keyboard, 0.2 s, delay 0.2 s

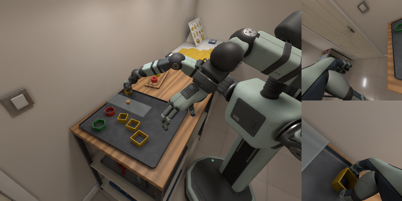R -170 668 944, 0 100 0, -68 0 73, 41, tips 13 11 105, 20 65 106, 5 65 106, -8 34 55. L 81 323 318, 0 100 0, 94 0 35, 81, tips 13 10 103, 18 -89 104, 3 -89 105, -11 -90 102. Base. Camera 1547, 0 63 78, 100 0 0

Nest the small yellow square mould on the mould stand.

R> r6 x17 thumb 0 6 -1 index -1 -3 0 middle 0 -3 -1 ring 0 0 -2
